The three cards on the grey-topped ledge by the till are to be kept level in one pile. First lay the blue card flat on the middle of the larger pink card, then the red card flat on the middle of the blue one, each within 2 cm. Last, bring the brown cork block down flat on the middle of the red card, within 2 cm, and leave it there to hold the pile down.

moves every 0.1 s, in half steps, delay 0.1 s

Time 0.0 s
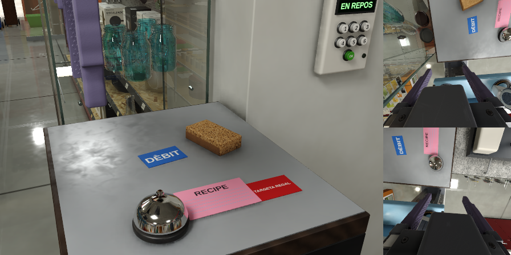C525 R475529334500600500539500408080e401465331 L437523436500600500539500408080e367465414

hold
R501504509
R503512523
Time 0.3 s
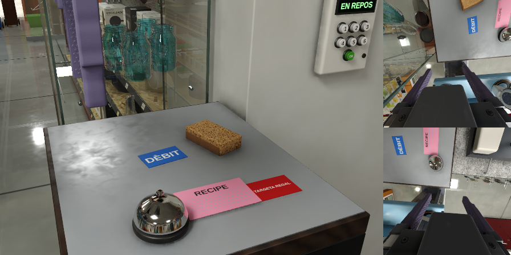C525 R475529334500600500539500408080e401465331 L437523436500600500539500408080e367465414

R506528548500498500500
R511542574500498500496
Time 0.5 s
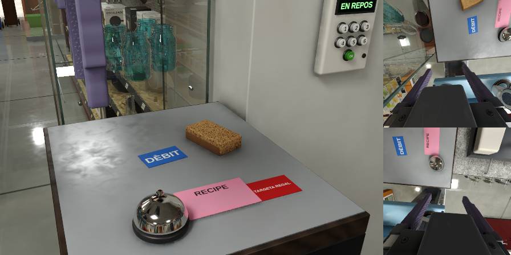C525 R475530336500600500539500408080e401465330 L437523436500600500539500408080e367465414

R513554594500496500500
R516560608500496500500
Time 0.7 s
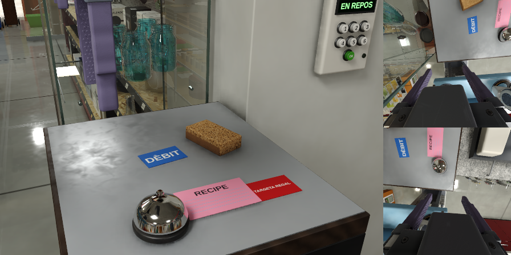C525 R476534343500600499539499408076e403465330 L437523436500600500539500408080e367465414

R518564613502494501500
R517564617502494501497
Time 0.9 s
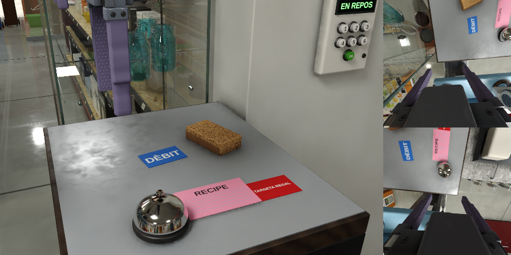C525 R477540353500600499541499409076e407464330 L437523436500600500539500408080e367465414

R517566617503494499500
R517564617503494499500
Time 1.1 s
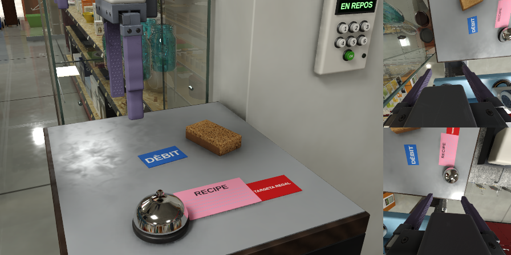C525 R479545363499600499543499410073e413464332 L437523436500600500539500408080e367465414

R517566617503494499500
R519566618503494499497
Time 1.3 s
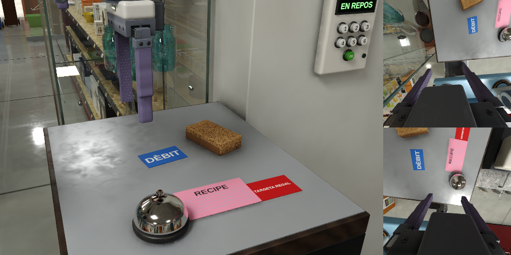C525 R481552375500600499545499410073e422465338 L437523436500600500539500408080e367465414

R519566618503494499500
R519566618503494499500
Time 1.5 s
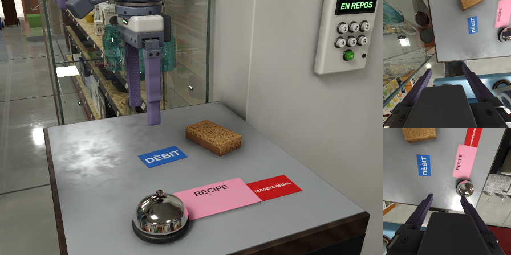C525 R482557383500600499546499411070e425466341 L437523436500600500539500408080e367465414

R517568615502494501500
R518572613500494500500
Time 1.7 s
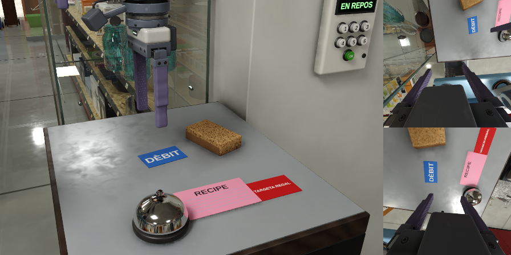C525 R483562393500600499547500412070e431468348 L437523436500600500539500408080e367465414

R515580599500494500500
R513588579503496499497
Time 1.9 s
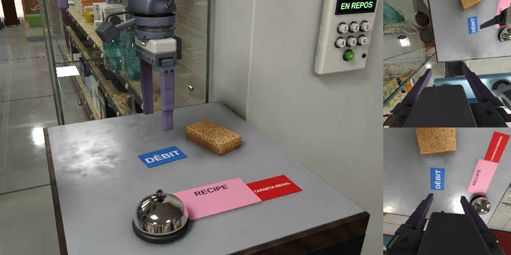C525 R485569402500600499549499413070e436472355 L437523436500600500539500408080e367465414

R509584551503496499500
R506568526503498499497
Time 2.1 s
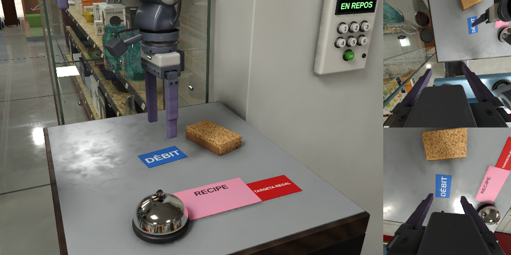C525 R486576409500600499550499413067e441476362 L437523436500600500539500408080e367465414

R502544512
R499522502
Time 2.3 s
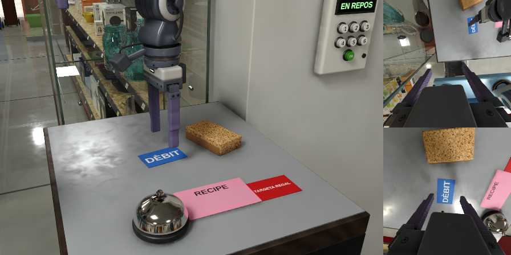C525 R486582411500600500551500414067e443479366 L437523436500600500539500408080e367465414

hold
hold
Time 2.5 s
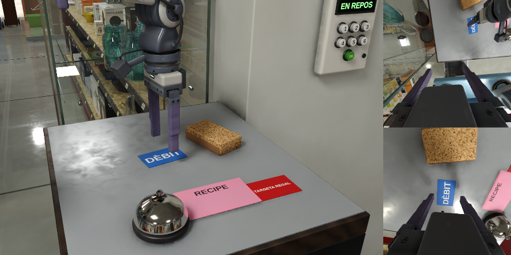C525 R486584411500600500551500414067e444480366 L437523436500600500539500408080e367465414

hold
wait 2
R499512502
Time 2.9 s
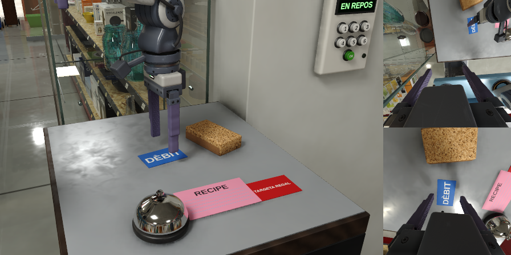C525 R486584411500600500551500414067e444480366 L437523436500600500539500408080e367465414

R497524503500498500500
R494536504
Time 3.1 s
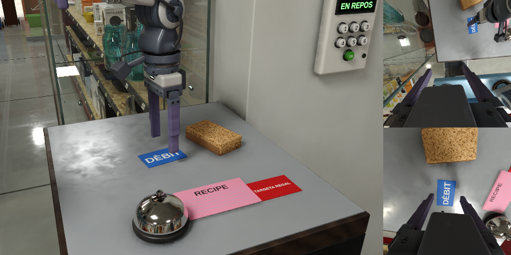C525 R486585411500600500551500414067e444480367 L437523436500600500539500408080e367465414

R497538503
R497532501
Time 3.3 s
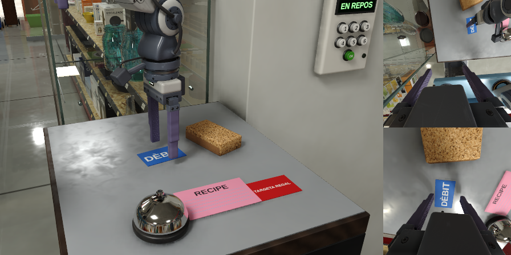C525 R486589412500600500552500414067e445482368 L437523436500600500539500408080e367465414

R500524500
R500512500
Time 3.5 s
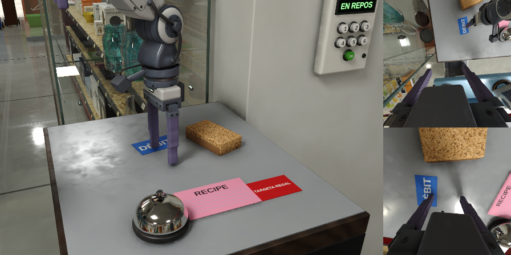C525 R485591412500600500552500414067e446482369 L437523436500600500539500408080e367465414

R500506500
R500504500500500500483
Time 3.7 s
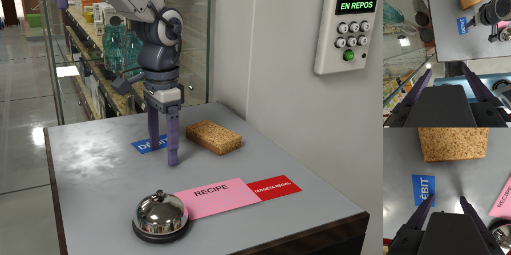C525 R485591412500600500552500414067e446483369 L437523436500600500539500408080e367465414

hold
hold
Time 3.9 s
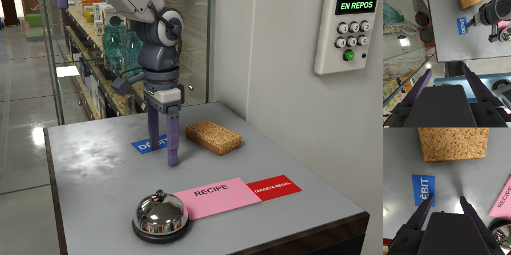C525 R486591412500600501552501414050e446483369 L437523436500600500539500408080e367465414

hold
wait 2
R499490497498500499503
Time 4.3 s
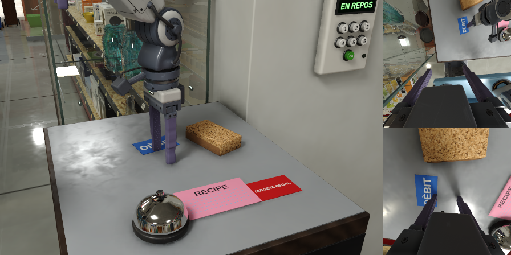C525 R486591412500600501552501414050e446483369 L437523436500600500539500408080e367465414

R497474501498500499511
R494452515
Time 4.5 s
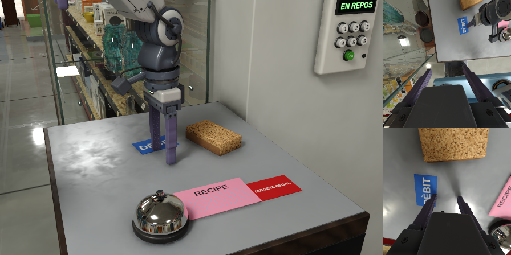C525 R485591412500600500552500414061e446483369 L437523436500600500539500408080e367465414

R490438530500498500506
R481450553
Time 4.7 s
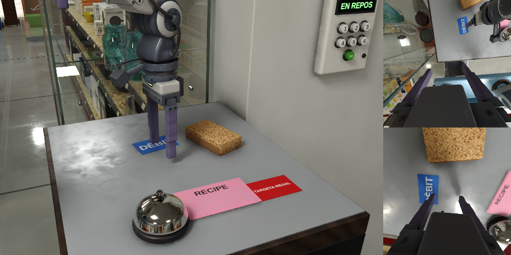C525 R485586413500600500552500414067e445481368 L437523436500600500539500408080e367465414

R477474566
R478500560
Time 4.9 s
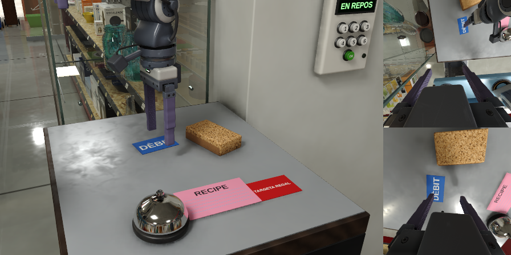C525 R483582419500600500552500415067e442481370 L437523436500600500539500408080e367465414

R485512541
R492512520
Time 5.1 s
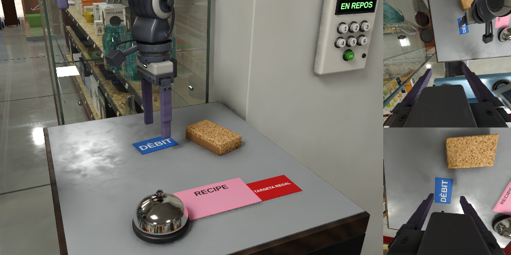C525 R481582423500600500552500415067e442482372 L437523436500600500539500408080e367465414

hold
hold
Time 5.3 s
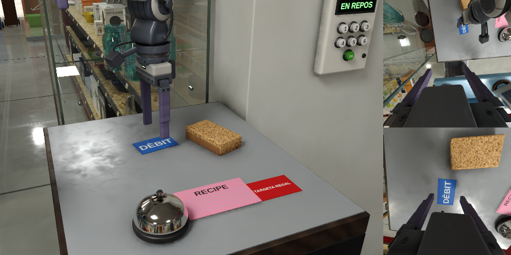C525 R481583425500600500552500415067e442483373 L437523436500600500539500408080e367465414

R500500500500498500500
hold
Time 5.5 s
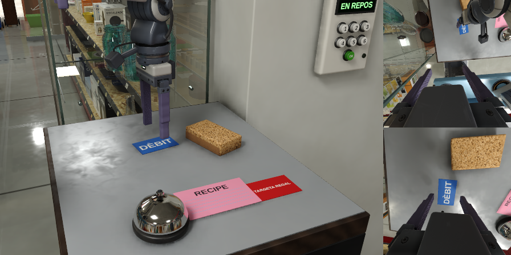C525 R481583425500600500552500415067e443484374 L437523436500600500539500408080e367465414

hold
R500512500
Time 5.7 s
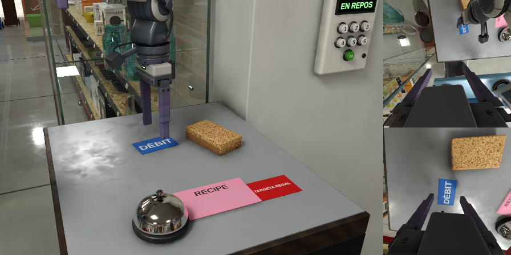C525 R481583425500600500553500415067e443484374 L437523436500600500539500408080e367465414

R500526500
R499538502
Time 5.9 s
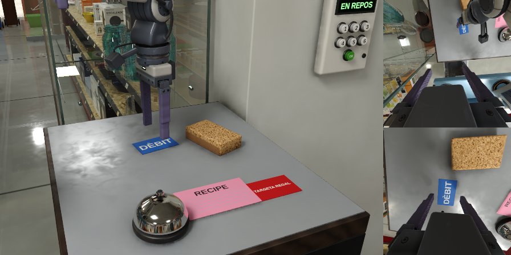C525 R481584425500600500553500415067e443484374 L437523436500600500539500408080e367465414

R499540502
R498534499
